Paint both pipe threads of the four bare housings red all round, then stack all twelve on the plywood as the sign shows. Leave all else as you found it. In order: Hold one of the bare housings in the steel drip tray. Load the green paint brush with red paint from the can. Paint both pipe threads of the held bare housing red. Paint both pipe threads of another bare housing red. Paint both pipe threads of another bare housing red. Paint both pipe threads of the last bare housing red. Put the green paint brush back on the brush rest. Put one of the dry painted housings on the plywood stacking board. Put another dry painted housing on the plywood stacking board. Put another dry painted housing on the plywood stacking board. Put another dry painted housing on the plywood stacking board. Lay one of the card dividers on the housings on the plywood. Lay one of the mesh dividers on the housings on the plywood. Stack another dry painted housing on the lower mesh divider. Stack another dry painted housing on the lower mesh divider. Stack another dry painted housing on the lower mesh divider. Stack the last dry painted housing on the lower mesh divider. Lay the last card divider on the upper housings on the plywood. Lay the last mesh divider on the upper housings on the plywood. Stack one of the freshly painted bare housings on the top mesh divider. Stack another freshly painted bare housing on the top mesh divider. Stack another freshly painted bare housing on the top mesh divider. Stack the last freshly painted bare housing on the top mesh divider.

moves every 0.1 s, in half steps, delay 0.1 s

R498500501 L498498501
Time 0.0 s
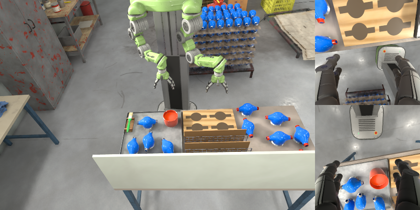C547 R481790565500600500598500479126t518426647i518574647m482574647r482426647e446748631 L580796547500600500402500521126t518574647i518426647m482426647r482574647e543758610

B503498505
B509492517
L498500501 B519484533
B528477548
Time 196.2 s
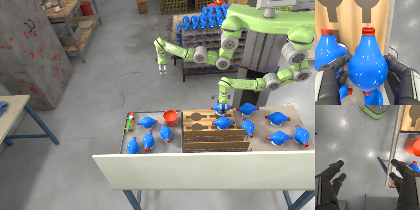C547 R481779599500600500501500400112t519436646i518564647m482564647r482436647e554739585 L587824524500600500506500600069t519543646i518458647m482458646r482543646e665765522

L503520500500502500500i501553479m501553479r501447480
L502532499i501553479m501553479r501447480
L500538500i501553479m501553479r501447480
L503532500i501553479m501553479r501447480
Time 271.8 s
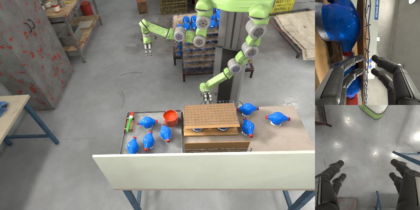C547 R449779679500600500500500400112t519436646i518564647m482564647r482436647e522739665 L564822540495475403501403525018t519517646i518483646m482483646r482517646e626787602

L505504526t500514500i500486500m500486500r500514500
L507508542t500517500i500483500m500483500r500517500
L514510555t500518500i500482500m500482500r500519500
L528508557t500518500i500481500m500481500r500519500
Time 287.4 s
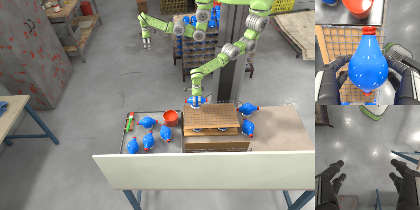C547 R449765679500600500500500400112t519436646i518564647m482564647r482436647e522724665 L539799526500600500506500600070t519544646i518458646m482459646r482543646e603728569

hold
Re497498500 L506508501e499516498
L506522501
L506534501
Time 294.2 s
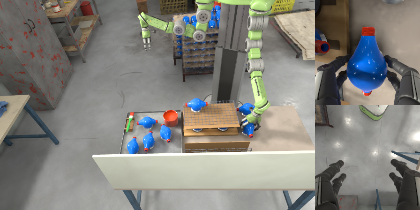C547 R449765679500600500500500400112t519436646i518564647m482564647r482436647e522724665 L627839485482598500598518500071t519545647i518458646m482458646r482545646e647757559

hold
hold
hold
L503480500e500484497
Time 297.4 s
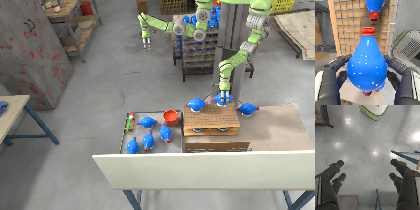C547 R449765679500600500500500400112t519436646i518564647m482564647r482436647e522724665 L586798523499598480505520598070t519544646i518458646m482458646r482544646e641743591

L502502503
hold
hold
hold
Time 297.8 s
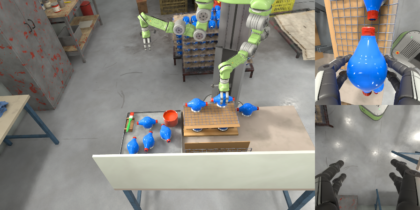C547 R449765679500600500500500400112t519436646i518564647m482564647r482436647e522724665 L586799524499598480505520598070t519544646i518458646m482458646r482544646e641743591

L503496500
hold
hold
L504494502
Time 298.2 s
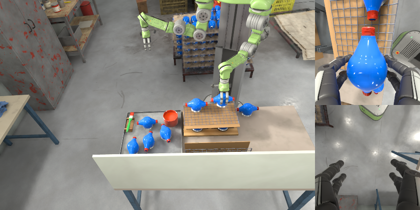C547 R449765679500600500500500400112t519436646i518564647m482564647r482436647e522724665 L586799524499598480505520598070t519544646i518458646m482458646r482544646e641743591

hold
hold
L503508500i501552480m501553479r501445479
L503522500i501552480m501553479r501445479
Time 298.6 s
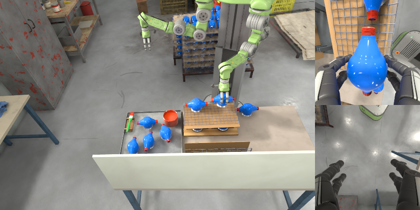C547 R449765679500600500500500400112t519436646i518564647m482564647r482436647e522724665 L586799524498598480505520598070t519544646i518458646m482458646r482544646e641744591

L503536500502502499500i501552480m501553479r501445479
L501538502i501552480m501553479r501445479
L501532502i501552480m501553479r501445479
L504520502i501552480m501553479r501445479
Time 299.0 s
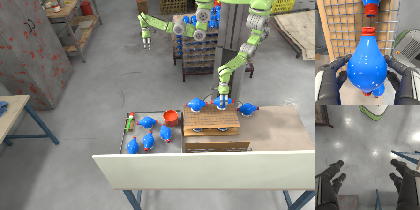C547 R449765679500600500500500400112t519436646i518564647m482564647r482436647e522724665 L586808523499598481506519598070t519544646i518458646m482458646r482544646e641747591

L504508502i501552480m501553479r501445479
Li501552480m501553479r501445479
L501496502i502552480m502553480r502445480
Li502552480m502553480r502445480
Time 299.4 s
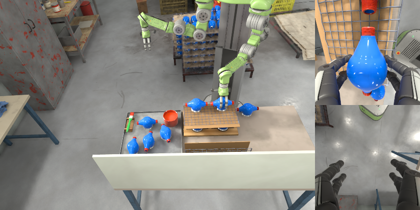C547 R449765680500600500500500400112t519436646i518564647m482564647r482436647e522724665 L587810524499598481506519598070t519544646i518458646m482458646r482544646e641747591

L503500500t499473495i501541488m501542488r501456488
L503498500t500491500i500515499m500515499r500484499
L504494502t500501500i500500501m500499500r500500501
Re500498500 L502490503t500501500i500499500m500499500r500501500e501510502
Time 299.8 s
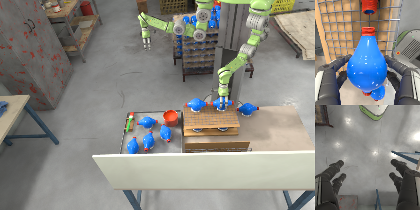C547 R449765679500600500500500400112t519436646i518564647m482564647r482436647e522724665 L586810524499598481506519598073t519546647i518457647m482457647r482546647e641747591

L502482503t500501500i500499500m500499500r500501500
L502474506t500502500i500499500m500499500r500501500
L503466508t500505500i500494500m500494500r500504500
L504454512t500510500i500489500m500488500r500510500
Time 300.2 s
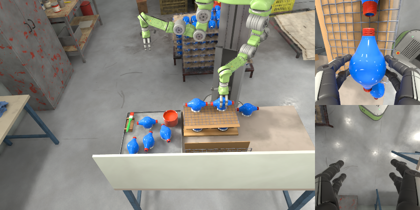C547 R449765679500600500500500400112t519436646i518564647m482564647r482436647e522723665 L586806524499598481506519598077t519548647i518455647m482455647r482548647e641747592

L505440514t499514500i500484500m500484500r500515500
L505432514t499512500i500486500m500486500r500513500
L504434512i500491499
L503446510
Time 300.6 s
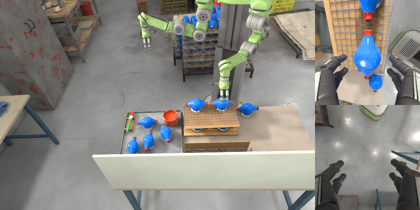C547 R449765680500600500500500400112t519436646i518564647m482564647r482436647e522723665 L587793527499598480506520598108t518562647i518439647m482439647r482562647e642744593

L503464508
L504482505
hold
hold
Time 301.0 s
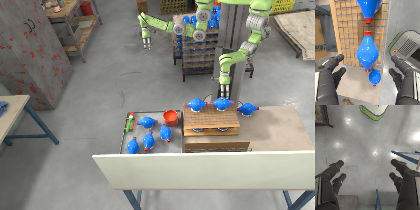C547 R449765679500600500500500400112t519436646i518564647m482564647r482436647e522723665 L587787528499598481506519598112t518564647i518436646m482437647r482564647e642744592

hold
hold
hold
B502497504
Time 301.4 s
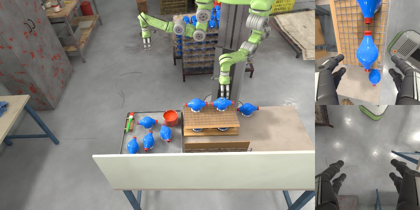C547 R449765680500600500500500400112t519436646i518564647m482564647r482436647e522723665 L587787528499598481506519598112t518564647i518436646m482437647r482564647e642744592

B505491511
B510484521
B515477529
L494500499500500500500 B519471537
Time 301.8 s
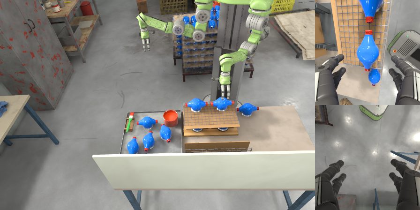C547 R442764671499600500506500400112t519436646i518564647m482564647r482436647e514723660 L587787527500598481501519598112t518564647i518436646m482437647r482564647e637744593

B522466545
B526461552
B530456558
L502500499 B533452564
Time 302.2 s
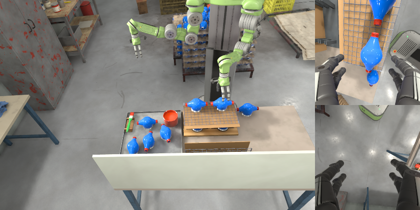C547 R423765648500600500518500402112t519436646i518564647m482564647r482436647e494723644 L585787523502598481489519597112t518564647i518436646m482437647r482564647e626744596

B536449569
B538446573
B540444576
B541442578
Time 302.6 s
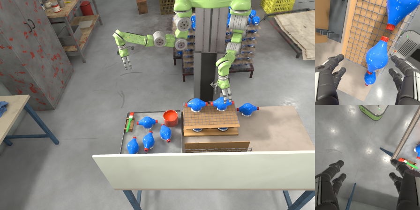C547 R400765606500600500538500407112t519436646i518564647m482564647r482436647e470723615 L584787516506598482469519593112t518564647i518436646m482437647r482564647e609744596

B541441579
B541441579
B541442579
B541443577
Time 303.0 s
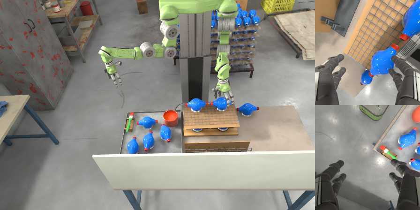C547 R385765554500600500558500418112t519436646i518564647m482564647r482436647e451723579 L585787509510598483449519584112t518564647i518436646m482437647r482564647e591744592

B539445574
B537447571
B534451567
B531454561
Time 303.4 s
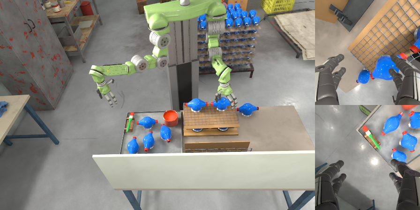C547 R382765503500600500574500433112t519436646i518564647m482564647r482436647e442723543 L587787502513598486432519571112t518564647i518436646m482437647r482564647e575744585

B528459555
B524464548
B520469541
B516475533
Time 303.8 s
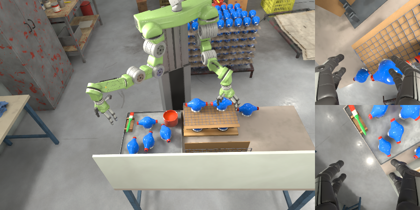C547 R387765467500600500583500445112t519436646i518564647m482564647r482436647e440723518 L590787497515598488422519560112t518564647i518436646m482437647r482564647e566744578

B512481525
B508488516
B504494508
hold
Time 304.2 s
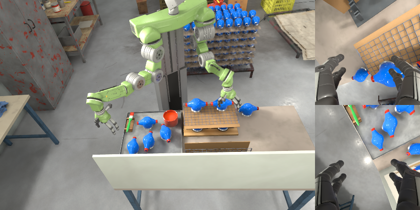C547 R391765452500600500587500450112t519436646i518564647m482564647r482436647e440723508 L591787496516598489418519554112t518564647i518436646m482437647r482564647e563744576

hold
hold
hold
hold
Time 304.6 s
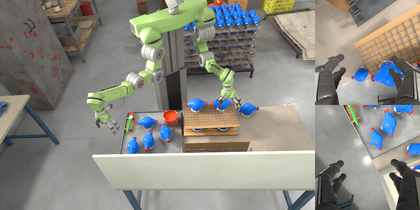C547 R391765453500600500587500450112t519436646i518564647m482564647r482436647e440723508 L591787496516598489418519554112t518564647i518436646m482437647r482564647e563744576

hold
hold
hold
hold
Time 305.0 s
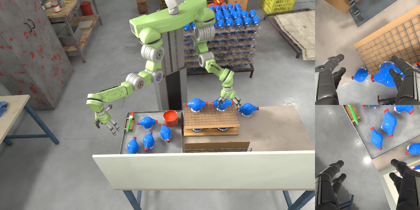C547 R391765452500600500587500451112t519436646i518564647m482564647r482436647e440723508 L591787496516598489418519554112t518564647i518436646m482437647r482564647e563744575

hold
L511500504500504500500
Re499498498 L524504505501512502500e506512495
L542506509502520503500
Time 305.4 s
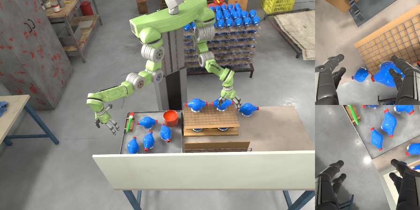C547 R391765452500600500587500450112t519436646i518564647m482564647r482436647e440723508 L593787496515598489420519557112t518564647i518436646m482437647r482564647e563744575

L556510515504526505500
L569512521504532505500
L573518527504534505500
L576520530505536504500
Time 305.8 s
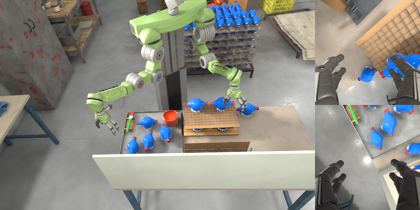C547 R391765452500600500587500450112t519436646i518564647m482564647r482436647e440723508 L604789499510599489432515572112t518564647i518436646m482437647r482564647e567747573

L572522536505536504500
L569524541505536504500
L568526546506534501500
L564528552506534501500
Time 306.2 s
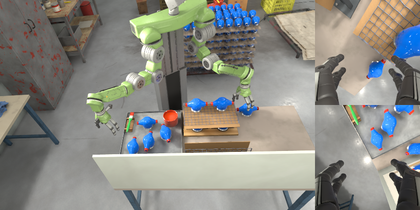C547 R391765452500600500587500450112t519436646i518564647m482564647r482436647e440723508 L621795508504600492455509589112t518564647i518436646m482437647r482564647e572749572

L560532555506536501500
L555538559507536502500
L552542561507536500500
L546550563507534500500
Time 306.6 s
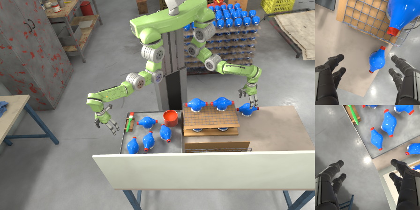C547 R391765452500600500587500450112t519436646i518564647m482564647r482436647e440723508 L631802518500600495476505597112t518564647i518436646m482437647r482564647e576752574

L539556561507532500500
L527556549504526499500
L517550535504520499500
L510542520503512498500
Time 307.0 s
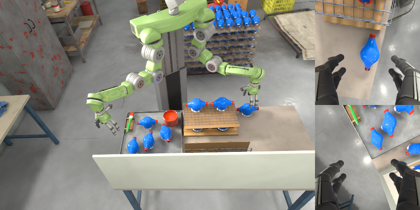C547 R391765452500600500587500450112t519436646i518564647m482564647r482436647e440723508 L638813529499600499497501600112t518564647i518436646m482437647r482564647e577758576

L506534511
L502520506
L500506503
hold
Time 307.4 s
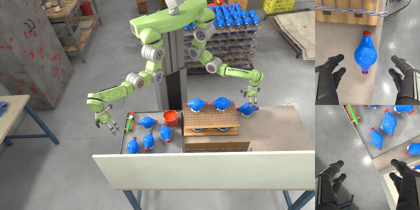C547 R391765452500600500587500450112t519436646i518564647m482564647r482436647e440723508 L639819531500600500501500600112t518564647i518436646m482437647r482564647e577759576

hold
hold
L500512500t500493500i500506500m500504499r500496499e502492499
L500526497498502501500t500488500i500512500m500510499r500490499
